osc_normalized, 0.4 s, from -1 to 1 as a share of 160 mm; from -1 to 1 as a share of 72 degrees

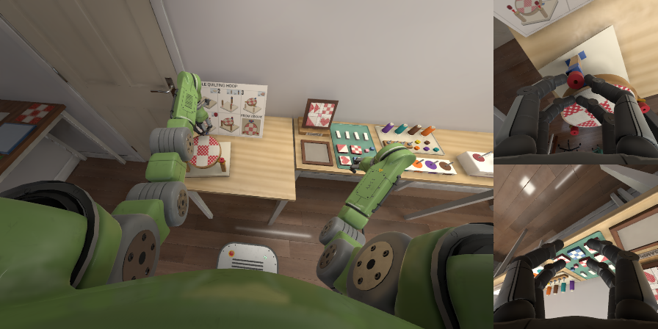R 514 -488 993, 33 -22 -92, 56 83 0, 34, tips 18 -25 146, 18 25 146, -18 25 147, -18 -25 146. L 656 293 1023, -5 2 -100, -42 -91 0, 23, tips 19 19 147, 18 -20 147, -18 -8 143, -18 8 143. Base. Camera 102 6 1663, 51 5 -86, 10 -99 0

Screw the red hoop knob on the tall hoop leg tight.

[-0.003, 0.000, 0.002, 0.000, 0.000, 0.000, 0.46, 0.000, 0.000, 0.000, 0.000, 0.000, 0.000, 0.000, 0.000, 0.000, 0.000, 0.000, 0.000, -0.016, -0.039, 0.023, -0.009, -0.037, 0.288, 0.47, 0.000, 0.036, -0.005, 0.000, -0.027, -0.005, 0.000, -0.070, 0.013, 0.000, 0.072, 0.013, 0.000, 0.000, 0.000]
